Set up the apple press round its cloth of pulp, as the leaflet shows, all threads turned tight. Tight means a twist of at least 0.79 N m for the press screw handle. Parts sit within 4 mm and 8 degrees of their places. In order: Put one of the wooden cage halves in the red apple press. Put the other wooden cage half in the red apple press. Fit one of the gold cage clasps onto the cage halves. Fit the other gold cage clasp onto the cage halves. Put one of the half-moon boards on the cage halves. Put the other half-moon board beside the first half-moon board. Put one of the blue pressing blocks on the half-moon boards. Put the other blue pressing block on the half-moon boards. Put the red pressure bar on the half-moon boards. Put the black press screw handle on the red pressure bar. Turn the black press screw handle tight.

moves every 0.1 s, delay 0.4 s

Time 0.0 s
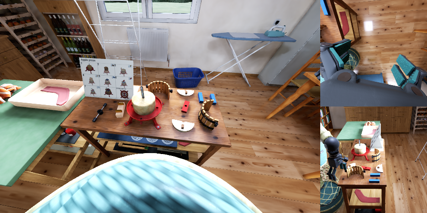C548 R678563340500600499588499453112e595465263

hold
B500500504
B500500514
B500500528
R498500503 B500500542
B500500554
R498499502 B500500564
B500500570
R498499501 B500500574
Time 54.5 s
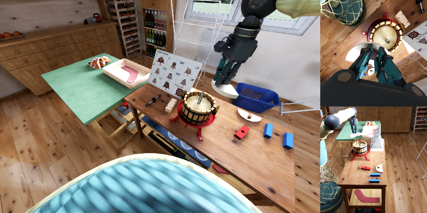C548 R562563343500600500504500600016e644497256

R483528524501518500500e481500523
R491542514501516500500e490505518
R496550507501515500500e496508514
R499554502500513500500e499510513
R500554500500512500500e500511512
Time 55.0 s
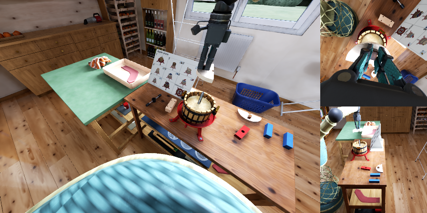C548 R547559364500600499536501593016e626490272

R500544499500510500500e500509510
R500531499500507500500
R500517500500504500500
R500507500
hold
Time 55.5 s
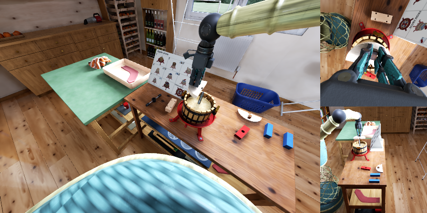C548 R545586367500600500558500581016e622494281

R500500499
hold
hold
R502508499
R504517498
R504522499
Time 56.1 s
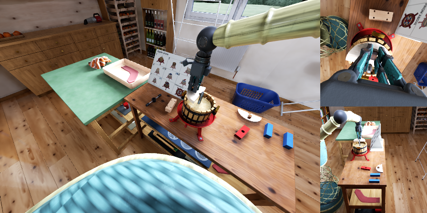C548 R546593367500600500562500578016e622496283

R502523500e504509507
R500520499e503509507
R500515499
R500508500
R500504500
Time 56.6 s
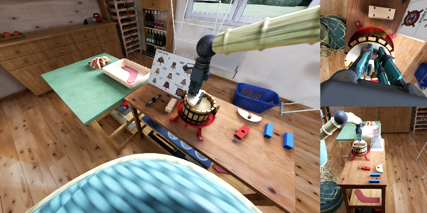C548 R547600367500600500562500578016e622497285

hold
hold
hold
R500501500500500501510
hold
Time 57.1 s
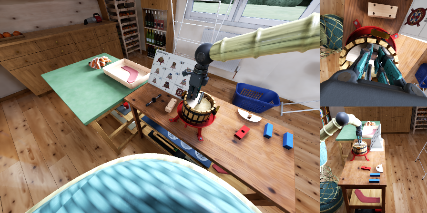C548 R547606367500600500562500578016e623500287

hold
hold
hold
hold
R500490499
R500478499500501500500
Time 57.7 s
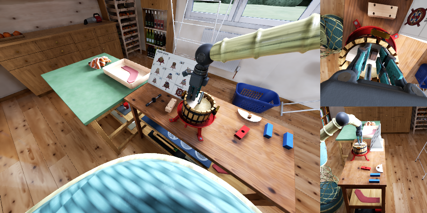C548 R547606367500600500562500579026e623500287

R501463499500507500500e498485486
R503454499500513500500e497480482
R509454500500516500500e497479479
R515462499500518500503e499482479
R523475498499519500503e504488480
R530486498499519500500e508492481
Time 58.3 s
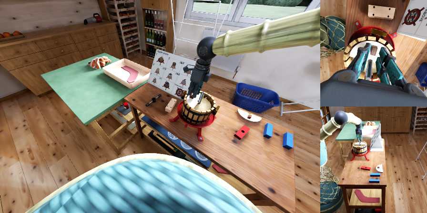C548 R547598366499600500565500576026e623497283

R538500498500518500500e512497482
R543510497500518499503e515501483
R546519497500517499500e517506486
R547525497500516500500
R547527497500516500500
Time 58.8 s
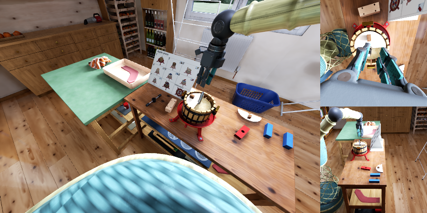C548 R557581366499600500586500550029e625489272

R546526497499515500504e516510490
R546526497500515499500e517512491
R547527497500515499500
R547526497500515500500
R546526497500515500504e515512492
